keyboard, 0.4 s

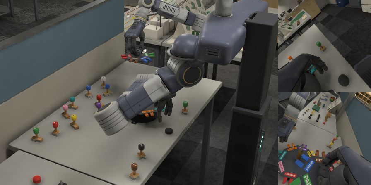R 2 739 1792, 12 99 -12, -65 -1 -76, 18, tips 15 29 124, 23 61 126, 7 62 125, -10 43 56, -22 42 50. L 115 928 1527, 3 100 -2, -53 0 -85, 49, tips 15 -15 124, 23 -79 125, 7 -79 125, -10 -40 66, -21 -39 60. Base. Camera 1005, 0 47 88, 100 -1 0

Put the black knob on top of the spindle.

R> d11 f5 s61 q23 x15 L> d11 f15 s6 i1 e4 j2
